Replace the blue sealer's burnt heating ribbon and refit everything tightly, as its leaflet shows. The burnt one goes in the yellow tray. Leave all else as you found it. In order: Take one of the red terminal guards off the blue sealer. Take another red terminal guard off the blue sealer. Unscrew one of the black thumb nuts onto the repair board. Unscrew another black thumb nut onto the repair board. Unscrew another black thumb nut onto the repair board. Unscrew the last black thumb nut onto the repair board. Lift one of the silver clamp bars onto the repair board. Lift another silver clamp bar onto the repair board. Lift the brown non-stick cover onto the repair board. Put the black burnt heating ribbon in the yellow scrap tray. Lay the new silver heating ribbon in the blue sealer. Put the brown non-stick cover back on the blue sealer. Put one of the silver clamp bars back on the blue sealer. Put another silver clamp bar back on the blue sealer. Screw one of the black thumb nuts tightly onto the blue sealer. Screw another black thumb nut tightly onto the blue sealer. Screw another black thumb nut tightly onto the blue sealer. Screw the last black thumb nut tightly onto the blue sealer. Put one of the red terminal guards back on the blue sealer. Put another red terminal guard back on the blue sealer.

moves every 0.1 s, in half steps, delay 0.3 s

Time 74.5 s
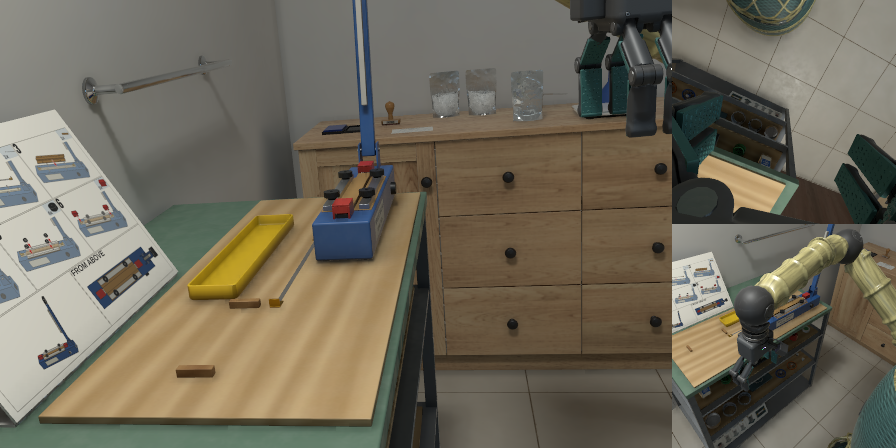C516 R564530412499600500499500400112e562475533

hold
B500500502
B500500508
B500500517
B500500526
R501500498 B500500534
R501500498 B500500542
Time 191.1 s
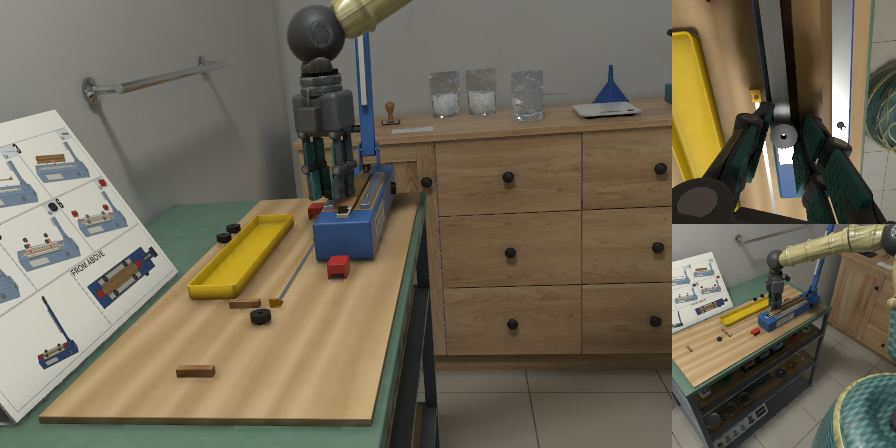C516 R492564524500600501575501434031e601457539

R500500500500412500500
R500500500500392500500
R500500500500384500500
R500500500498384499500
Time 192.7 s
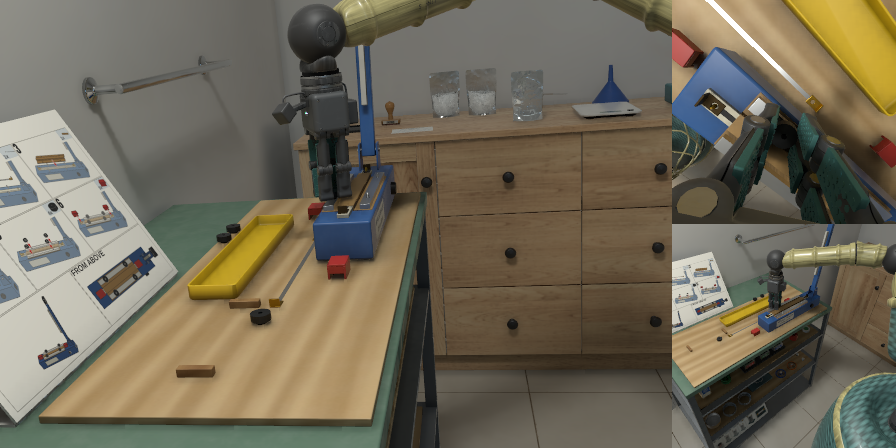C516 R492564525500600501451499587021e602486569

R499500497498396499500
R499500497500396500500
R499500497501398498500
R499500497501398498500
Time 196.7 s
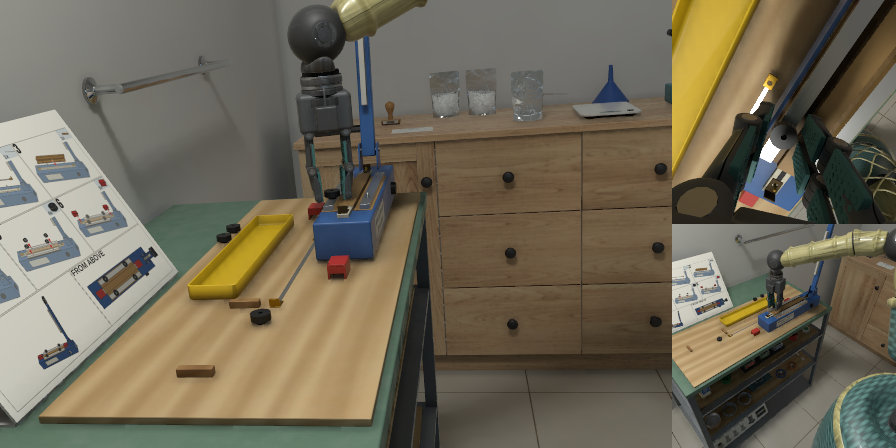C516 R492564524499600501599501488031e603464550

R499498497500560500500
R500498500500516500500
R500500500500462500500e501510514
R500500500501418498500
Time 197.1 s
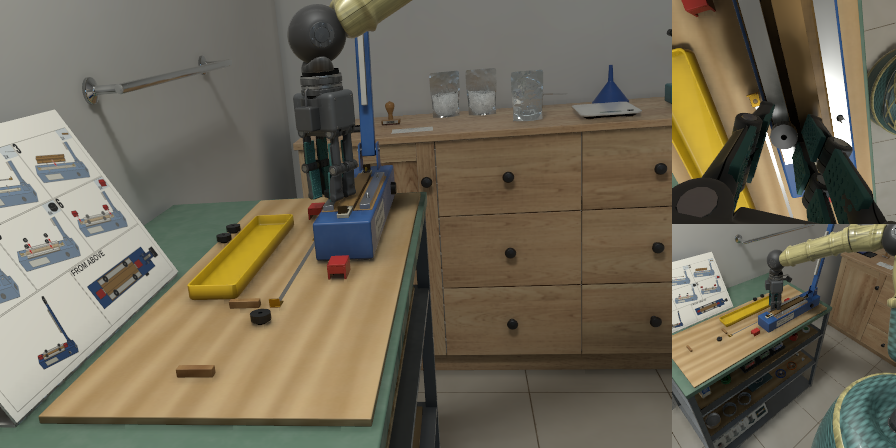C516 R492564524499600501571501429021e602457540

R500500500501396498500
R500500500500390500500
R500500500498388499500
R500500500498388499500
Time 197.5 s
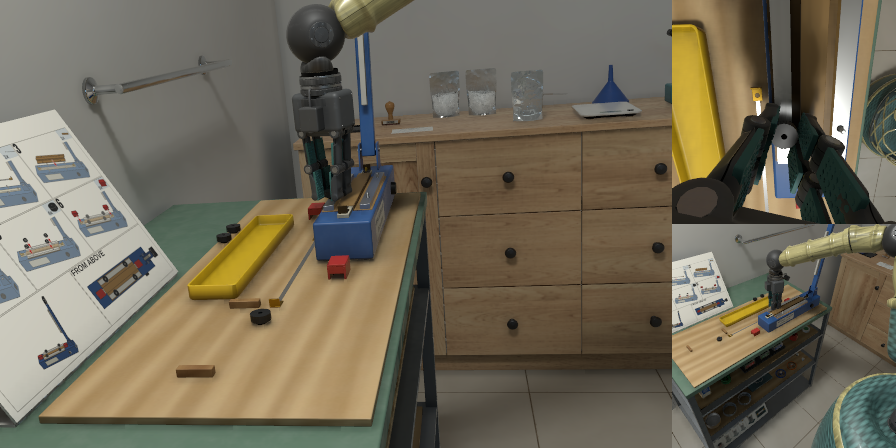C516 R492564524500600501596500472021e602462547

R500500500498388499500
R500500500498386499500
R498500499498390499500
R498500499498392499500
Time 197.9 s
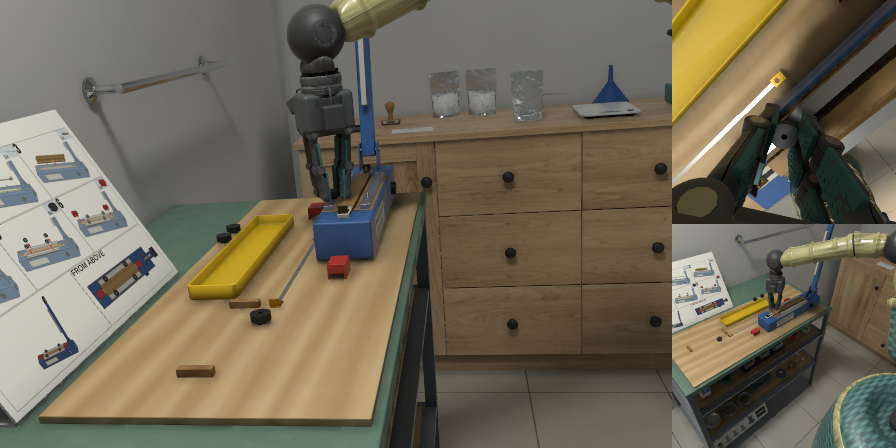C516 R492564524500600502584499554021e603472558

R498500499497394501500
R498500499499394502500e500532525
R498500499499394502500
R498500499498394499500
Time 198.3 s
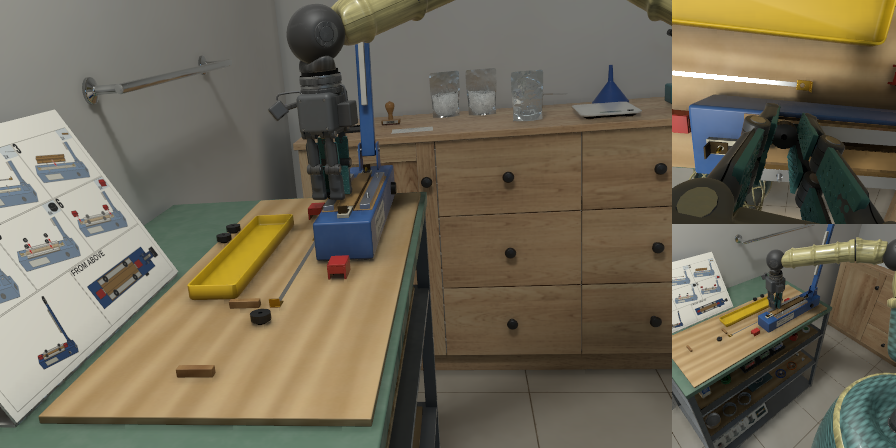C516 R492564524500600501517499599021e603481565

R499500497498392499500
R499500497497394501500
R499500497497394501500
R499500497498396499500
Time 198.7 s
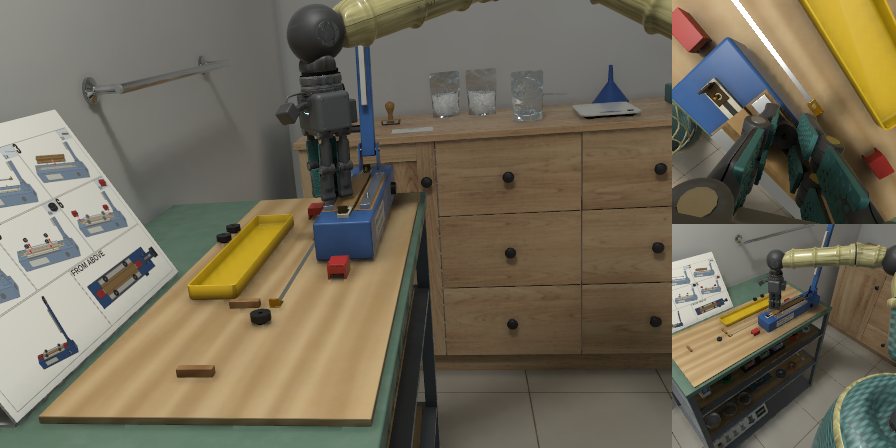C516 R492564524500600501440499580021e602488570

R499500497498396499500
R499500497498396499500
R499500497500400500500
R499500497500400500500
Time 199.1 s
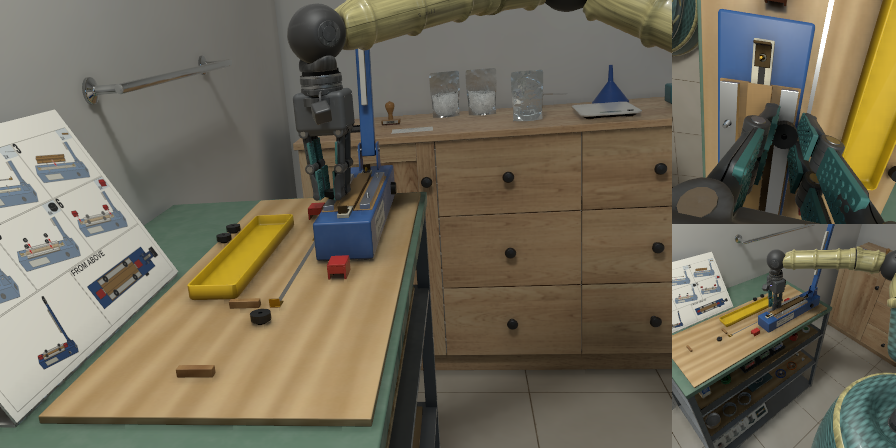C516 R492564525500600501401500512021e602495574

R499500497498398499500
R499500497500398500500
R499500497500398500500
R499500497500406500510
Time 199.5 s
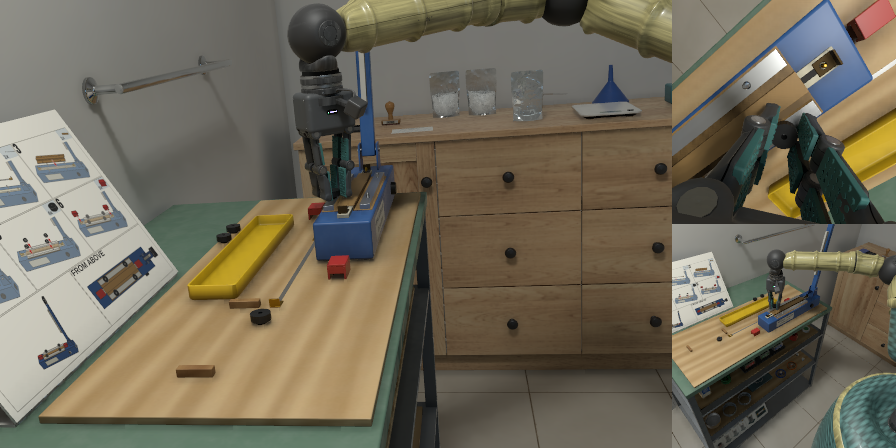C516 R492564524500600501421500439021e601501576

R501500498500440500500
R501500498500484500500
R501500498501536498500
R501500498501580498500
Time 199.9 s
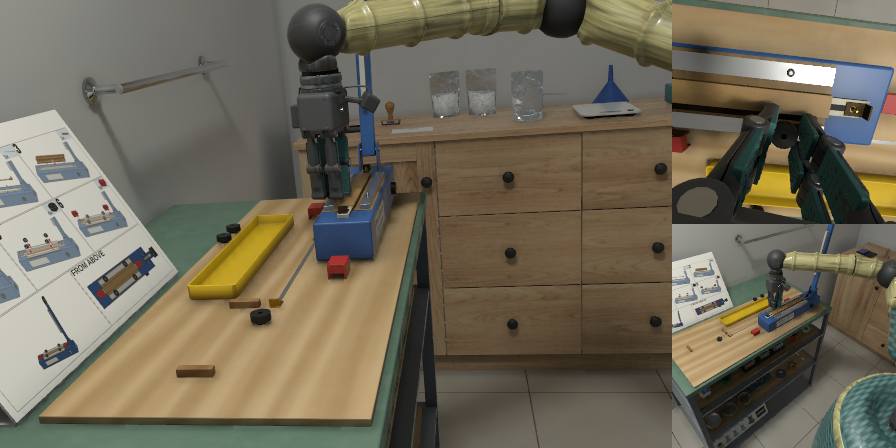C516 R492564524500600500473500404031e600505578

R499498497500600500500
R500498500499602502500
R500498500500600500500
R501500498500602500500
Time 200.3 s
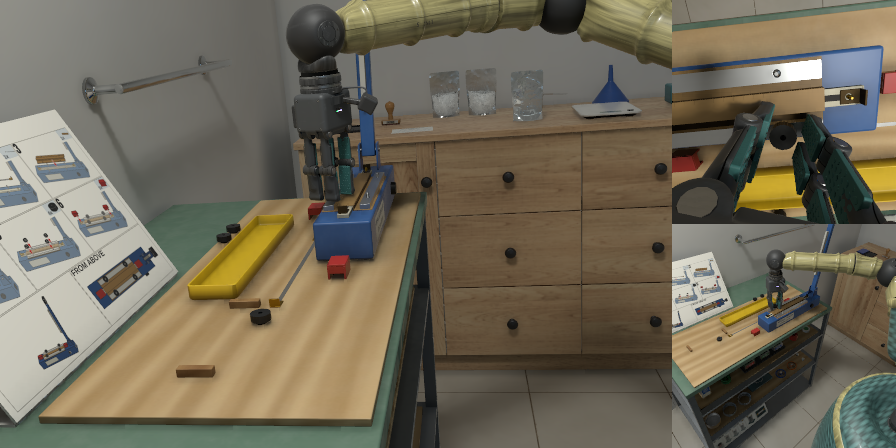C516 R492564524500600501438501421031e600503577

R498500499500602500500
R500498500500602500500
R500500500500602500500
R501498498500602500500
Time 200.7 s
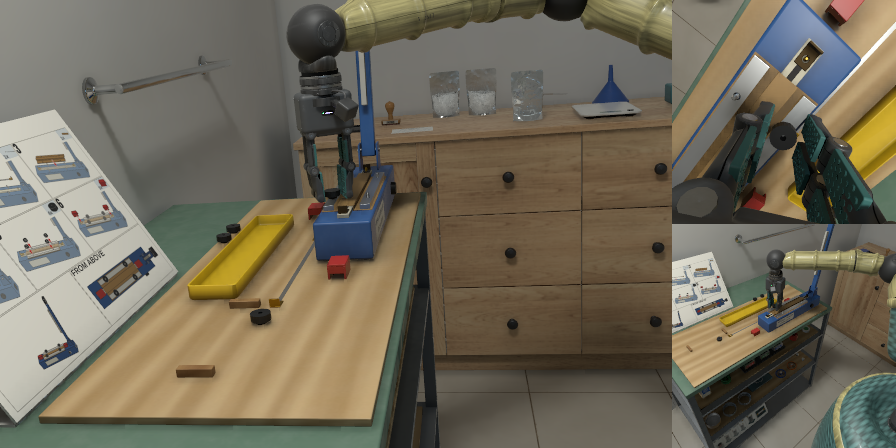C516 R492564524500600501401500487031e601497575

R501498498500602500500
R500498500500602500500
R500500500500604500500
R500500500500606500500
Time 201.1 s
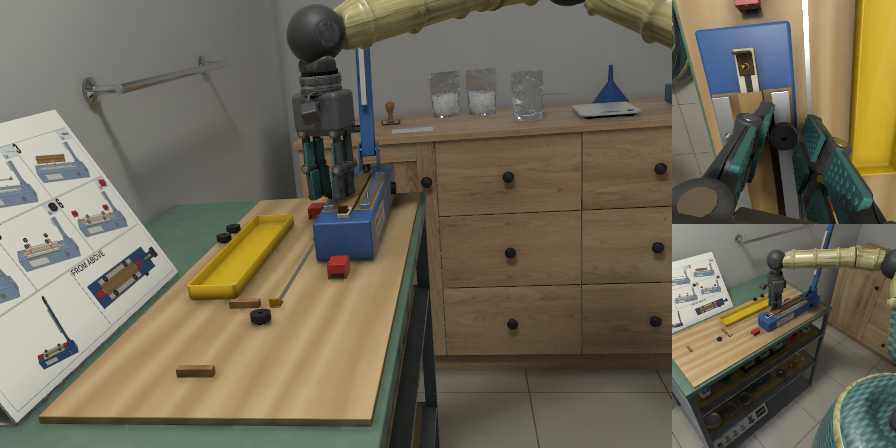C516 R492564524500600500421500561031e602491572

R500498500502606501500
R500498500502606501500
R501498498500606500500
R501500498500606500500
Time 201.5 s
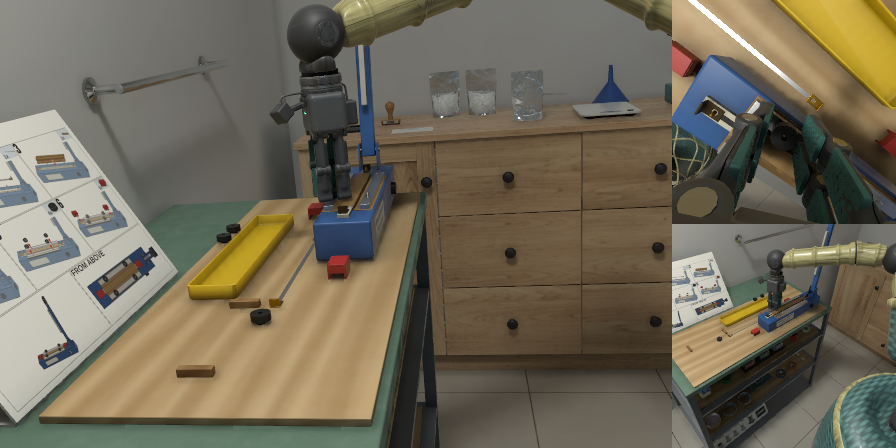C516 R492564524500600501499499600031e603482566

R500498500500606500500
R500498500500606500500
R500498500500608500500
R500500500500610500500
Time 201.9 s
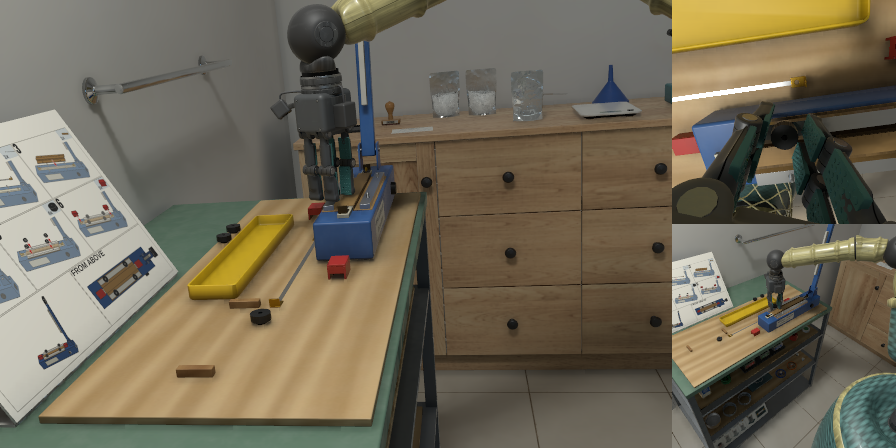C516 R492564524500600501565500576031e603476561

R501500498500610500500
R500498500500610500500
R500498500500608500500
R498498499501602498482
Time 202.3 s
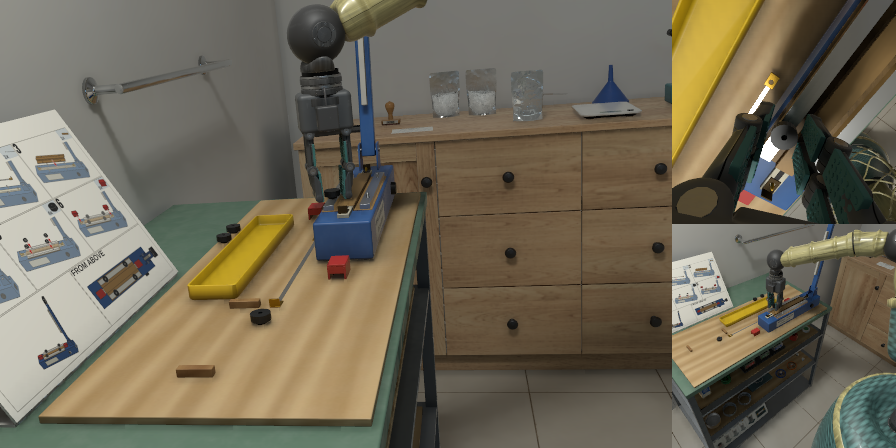C516 R492564524500600500600500504031e603467553

R500498500501568498500
R501500498502528501500
hold
R500500500500502500500
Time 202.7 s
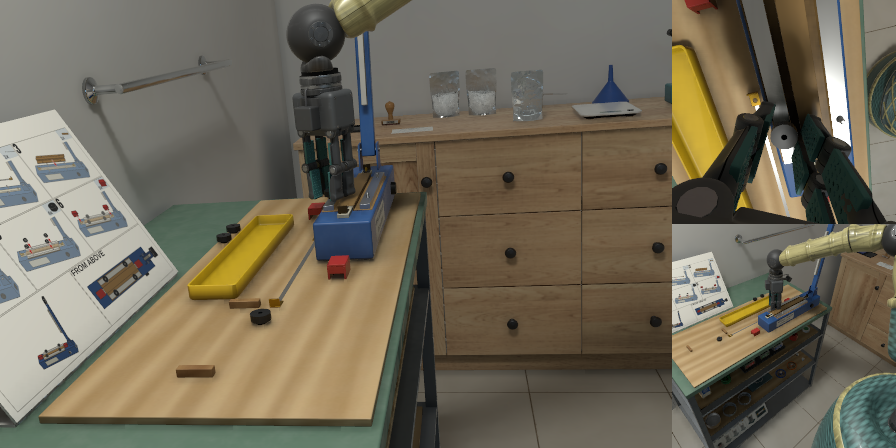C516 R492563524500600500571500430021e601458540

hold
hold
R500500500500452500500
R501498498500406500500
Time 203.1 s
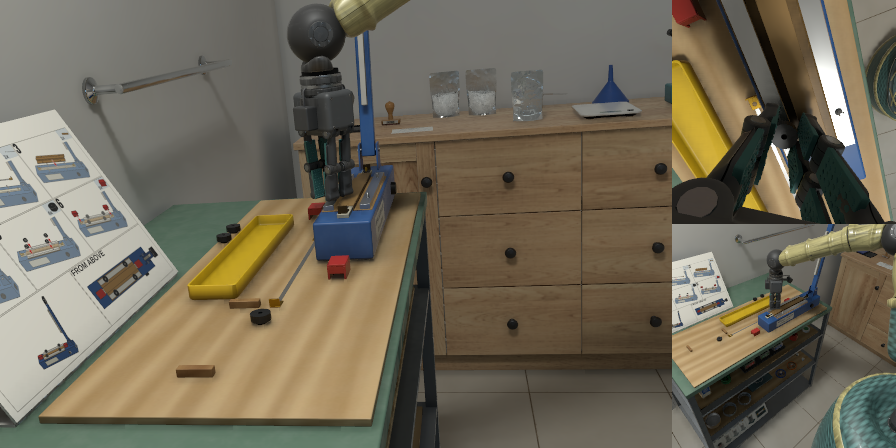C516 R492563524500600501569501427021e602457539

R500498500500392500500
R500498500500390500500
R500498500500390500500
R500498500500390500500
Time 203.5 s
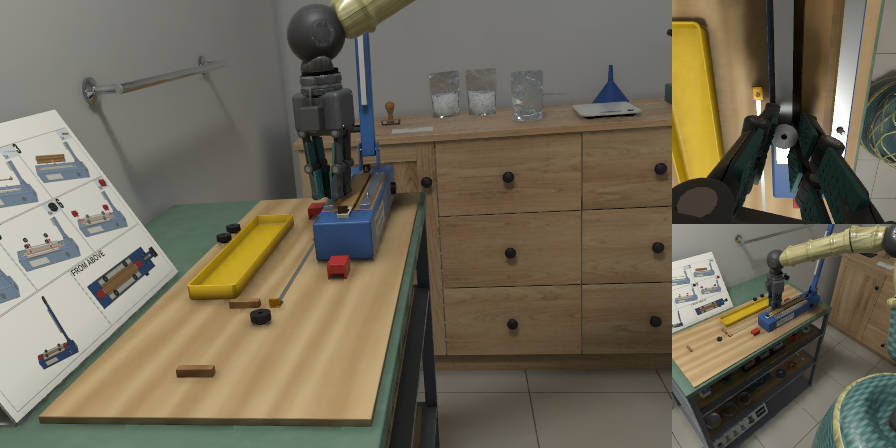C516 R492563524500600501597501475021e602463548

R500498500498390499500
R498498499498392499500
R498498499500392500500
R498498499500394500500
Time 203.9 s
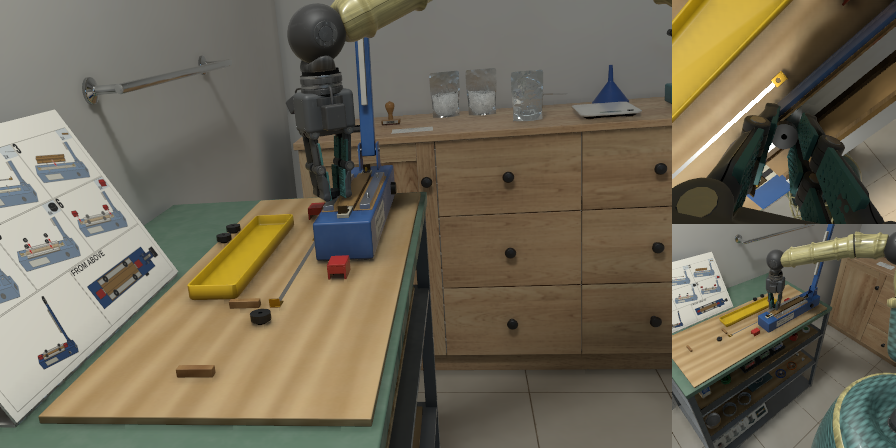C516 R492563524500600501583500556021e603473559

R498496499500394500500
R498496499500394500500
R498496499498394499500
R499496497500394500500
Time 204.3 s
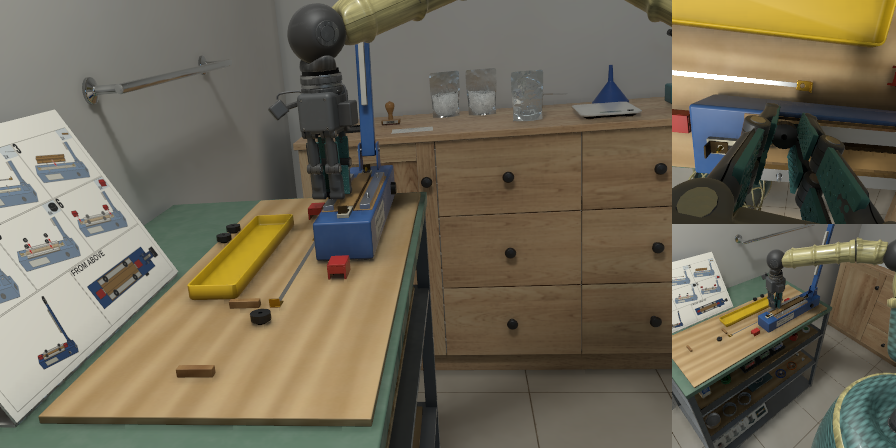C516 R492563524500600501516499599021e603481566

R499496497500394500500
R499496497498394499500
R499496497500396500500
R499496497500398500500
